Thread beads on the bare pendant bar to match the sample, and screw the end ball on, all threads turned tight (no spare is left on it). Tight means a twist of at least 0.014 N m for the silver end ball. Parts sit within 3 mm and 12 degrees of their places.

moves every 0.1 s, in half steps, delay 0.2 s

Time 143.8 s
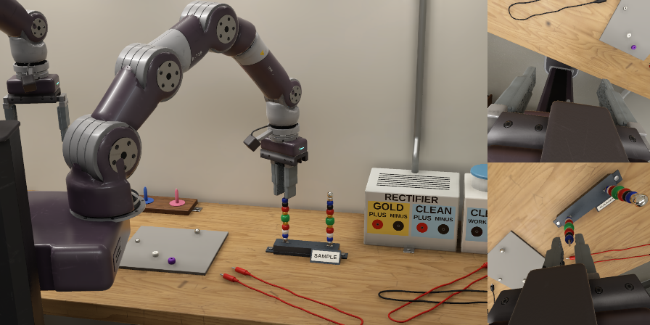C520 R520669663500600500574500433021e485568623 L396628647500600500600500498094e361537597

R404488513500480500500
R403512516498476501500
R412522513498472501500
R410532514501472502500
R404538513501474502500
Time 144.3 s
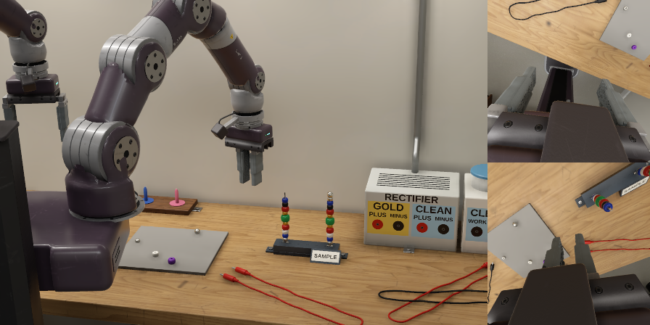C520 R500664666501600500585499447021e474559623 L396628647500600500600500498094e361537597

R398540513501474502500
R396540513500474500500
R394540516500472500500
R396540515501472502500
R398540515502474501500
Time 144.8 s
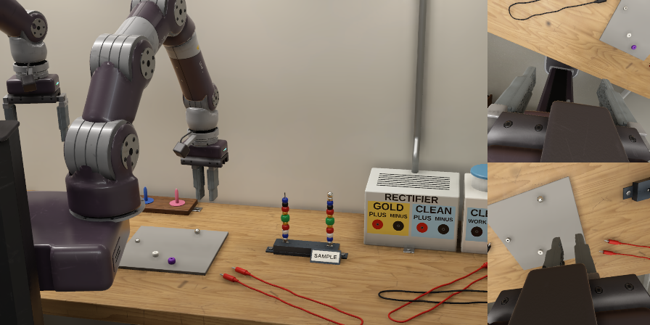C520 R475674670501600499595499469021e462561630 L396628647500600500600500498094e361537597

R396540515502474501500
R396540515501474502500
R398542515501474502500
R412542511501476502500e446532531 Le501502502
R432540508501482502500
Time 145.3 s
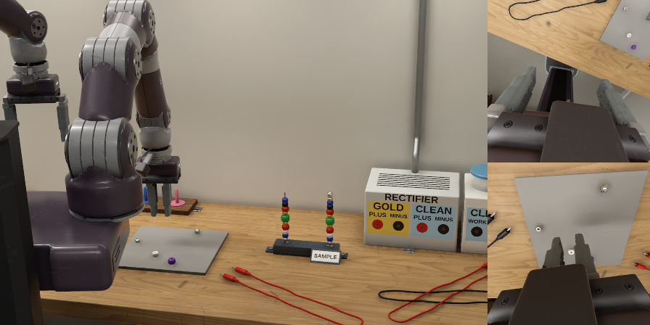C520 R449685675501600500600499493021e447568638 L396628647500600500600500498094e361537597

R458540505502490501500
R480536503
R494520502
hold
hold
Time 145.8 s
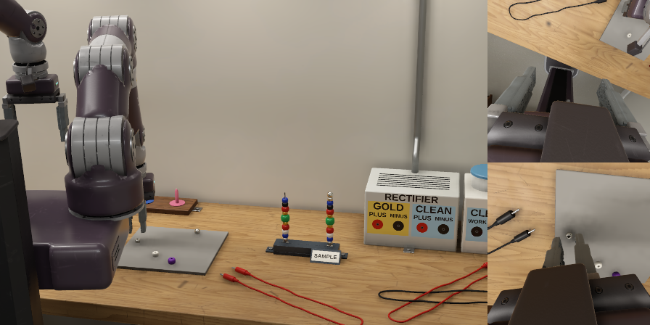C520 R436696676500600500600500504021e438576644 L396628647500600500600500498094e361537597

R499498498500500500500
hold
R499500498
R499510498
R499522498
R499526498
R499524498
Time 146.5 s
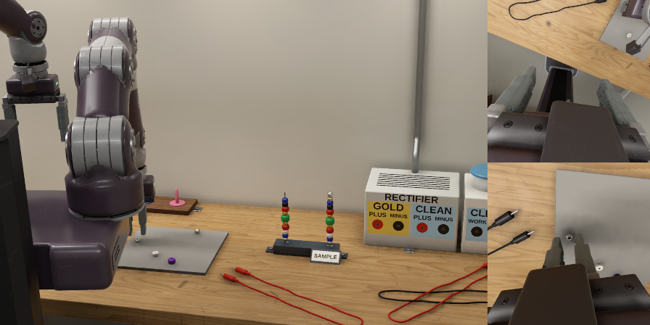C520 R436697676500600500600500504021e438578644 L396628647500600500600500498094e361537597

hold
R499502498
R499498498
R499498498500500500497
hold
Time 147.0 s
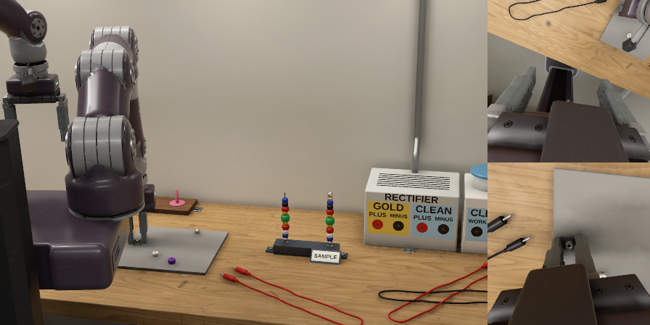C520 R436702676500600500600500504021e438582646 L396628647500600500600500498094e361537597

R499498498500500500497
hold
R499498498500500500497
hold
R499498498500500500497
